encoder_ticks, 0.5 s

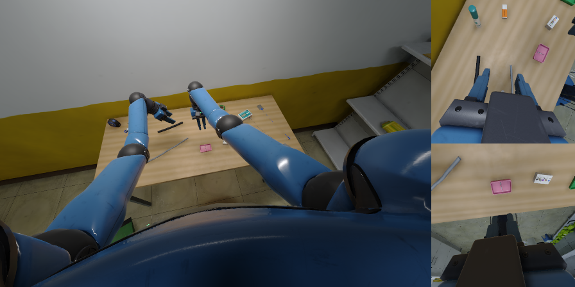R joints -17 55 31 5 -105 14, 611 -36 210, -34 -2 -94, 6 -100 0, 17. L joints 3 46 47 29 -86 -79, 714 140 211, 13 -48 -86, -97 -26 0, 54. Torso joints 791. Camera 96 -13 900, 49 -10 -87, -20 -98 0
1856,2677,2398,2102,848,2206,17,2083,2569,2579,2383,1070,1154,54,791

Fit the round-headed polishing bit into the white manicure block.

1857,2677,2407,2102,839,2206,17,2083,2572,2580,2382,1064,1158,54,771
